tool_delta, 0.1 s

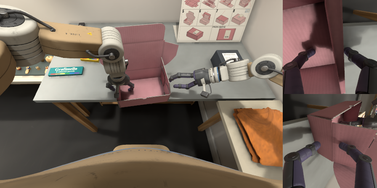R 147 476 331, -81 56 16, -57 -82 0, 40, tips 0 -29 146, 0 28 147. L -102 542 340, -6 98 18, -100 -5 -2, 63, tips 0 39 146, 0 -40 147. Base. Head 0 60. Camera 563, 0 87 50, 100 0 0

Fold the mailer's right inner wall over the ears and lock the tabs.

R498502502502501499505t500500500i500505501 L506502510496501502503t500500500i500496502 B500500500 E500499
